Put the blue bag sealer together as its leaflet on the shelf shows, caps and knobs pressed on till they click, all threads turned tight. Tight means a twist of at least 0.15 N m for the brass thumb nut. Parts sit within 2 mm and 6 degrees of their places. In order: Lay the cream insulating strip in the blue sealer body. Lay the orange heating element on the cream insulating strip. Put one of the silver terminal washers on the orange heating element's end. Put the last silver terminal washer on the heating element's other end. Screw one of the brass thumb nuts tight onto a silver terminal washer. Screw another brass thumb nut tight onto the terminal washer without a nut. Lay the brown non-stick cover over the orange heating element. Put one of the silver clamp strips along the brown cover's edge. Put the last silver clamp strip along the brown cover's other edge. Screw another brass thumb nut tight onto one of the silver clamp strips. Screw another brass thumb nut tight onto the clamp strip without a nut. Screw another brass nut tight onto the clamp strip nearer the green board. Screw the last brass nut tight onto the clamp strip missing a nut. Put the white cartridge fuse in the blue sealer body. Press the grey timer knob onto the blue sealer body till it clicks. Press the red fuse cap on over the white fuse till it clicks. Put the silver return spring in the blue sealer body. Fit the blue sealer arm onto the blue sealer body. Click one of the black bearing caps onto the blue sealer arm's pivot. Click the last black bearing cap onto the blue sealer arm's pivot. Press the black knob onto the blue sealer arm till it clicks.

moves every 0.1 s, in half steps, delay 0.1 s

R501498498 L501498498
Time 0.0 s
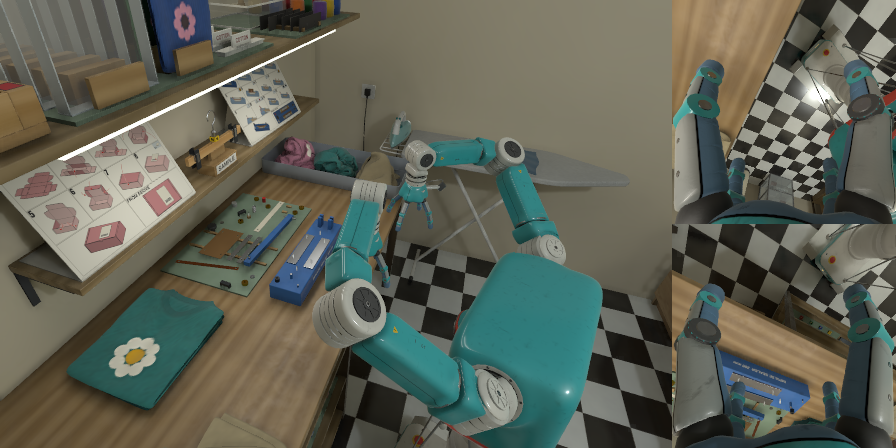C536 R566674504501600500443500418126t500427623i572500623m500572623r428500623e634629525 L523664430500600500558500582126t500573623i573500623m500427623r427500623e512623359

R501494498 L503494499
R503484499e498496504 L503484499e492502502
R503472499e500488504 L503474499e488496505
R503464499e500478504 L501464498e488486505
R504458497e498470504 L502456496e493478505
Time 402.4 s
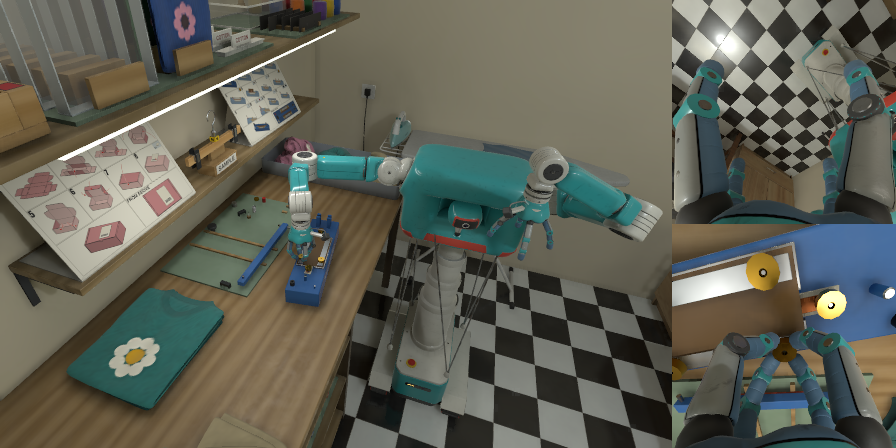C536 R480716504500600500409500459017t500485623i516500623m500515623r486500623e478669576 L626653453500600500405500531126t500573623i573500623m500427623r427500623e691633452

R500496500500610500500t500518490i477500486m500477486r522500486
R500496500500610500500e500510496
R500496500500610500500t500517490
R498496499499610502500
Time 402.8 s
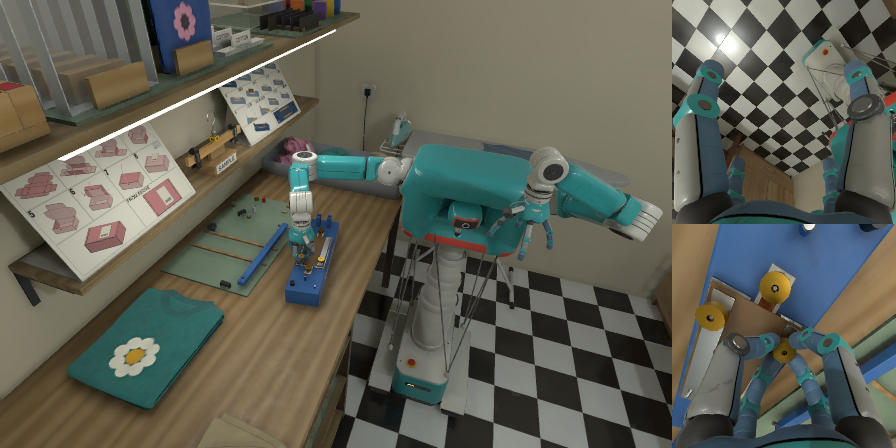C536 R480716504500600501413499549016t500485623i515500623m500515623r486500623e478670576 L626653453500600500405500531126t500573623i573500623m500427623r427500623e691632452

R498496499499610502500
R497496501500610500500
R497496501500610500500
R499496502502610501500
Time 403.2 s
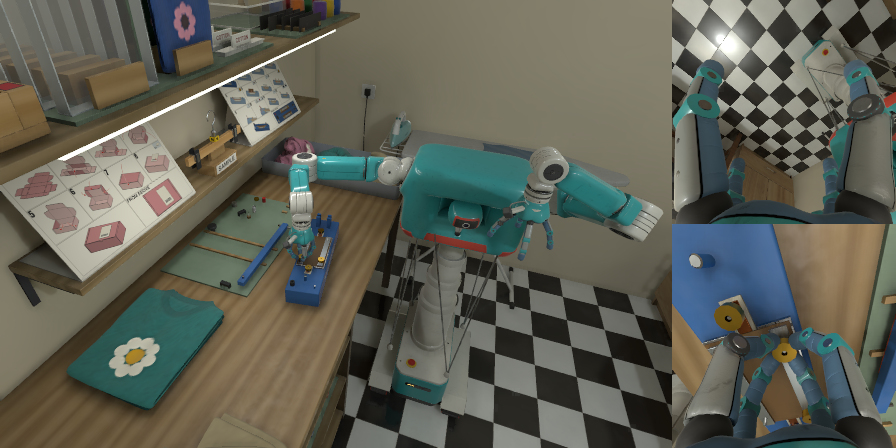C536 R480716504500600501478499598016t500485623i515500623m500515623r485500623e478670575 L626653453500600500405500531126t500573623i573500623m500427623r427500623e691632452

R499496502501610503500
R499496502499610502500
R499496502500610500500
R499496502500610500500
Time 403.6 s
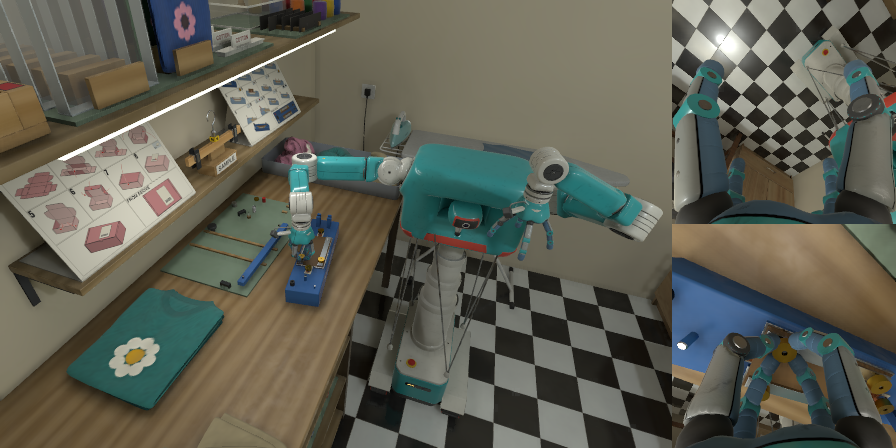C536 R480716504500600502548499587016t500486623i515500623m500515623r486500623e478670575 L626653453500600500405500531126t500573623i573500623m500427623r427500623e691632452

R499496502500610500500
R499496502500610500500e500506500
R499496502500610500500
R499496502500610500500
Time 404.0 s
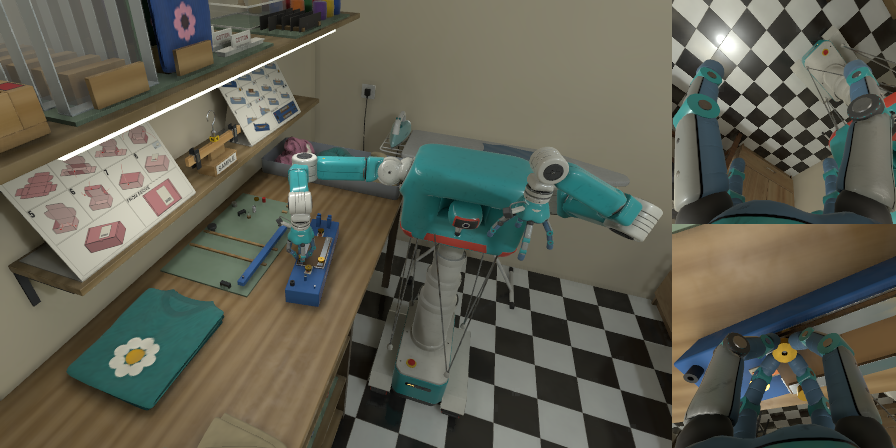C536 R480716504501600501599499513016t500486623i515500623m500515623r486500623e478671575 L626653453500600500405500531126t500573623i573500623m500427623r427500623e691633452

R501496503502610501500
R501496503502610501500
R501496503500608500500t500514493i482500490m500481490r518500489
R501496503500592500500t500505498i493500497m500492497r507500497
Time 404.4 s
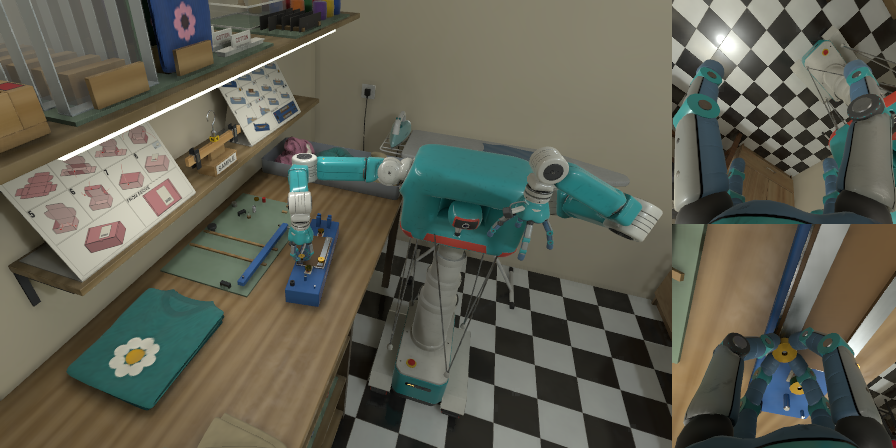C536 R480716504501600501576500435016t500486623i515500623m500515623r486500622e478670575 L626653453500600500405500531126t500573623i573500623m500427623r427500623e691633452

R502496501500568500500t500499500i501500500m500501500r499500500
R500496500500518500500t500498500i502500500m500502500r498500500
R502498501500464500500t500497499i502500499m500503499r497500499
R502498501500424500500t500497499i503500499m500504499r496500499e500506500
